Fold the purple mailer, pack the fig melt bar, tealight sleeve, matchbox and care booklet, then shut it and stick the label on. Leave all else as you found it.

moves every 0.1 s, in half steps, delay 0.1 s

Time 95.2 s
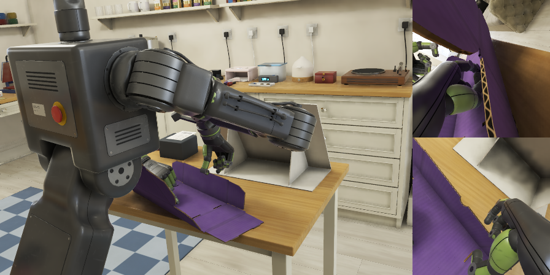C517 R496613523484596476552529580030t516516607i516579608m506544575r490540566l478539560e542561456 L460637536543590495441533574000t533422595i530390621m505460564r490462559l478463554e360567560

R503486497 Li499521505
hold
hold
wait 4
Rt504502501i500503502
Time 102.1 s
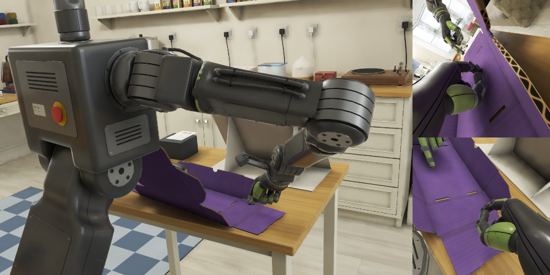C517 R525626485469595497501503600000t533578595i526609622m505540564r490538558l478538555e549539400 L471636534543590498438532571000t533422595i529390622m505460564r490462559l478463554e368571562

R557492519483502530500 Li502506502
R547498519484502531500 Li502506502
R540500523484504531500
R532502524484504531500
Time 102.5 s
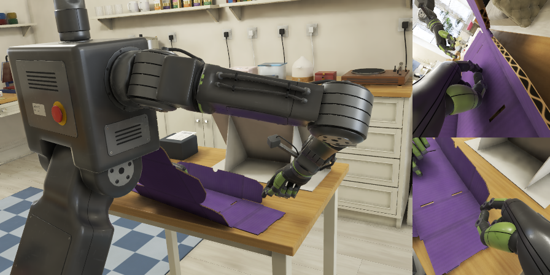C517 R535624489451587488501514599000t533578595i529610621m505540564r490538558l478538555e550542406 L471637535543590498438532571000t533422595i529390621m505460564r490462559l478463554e368571562

R518504528484502528500
R507508532484502528500
R495510537483504530500
R482512543483504530500
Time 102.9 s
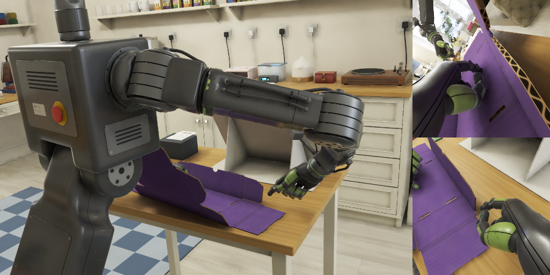C517 R539625495433571480498526597000t533578595i529610621m505540564r490538558l478538555e552549419 L471637535543590498438532571000t533422595i529390621m505460564r490462559l478463554e368571562

R473512545485502527500e491528573
R470510542488502524500e487524565 Li501507503
R478508529491502514500
R490504512
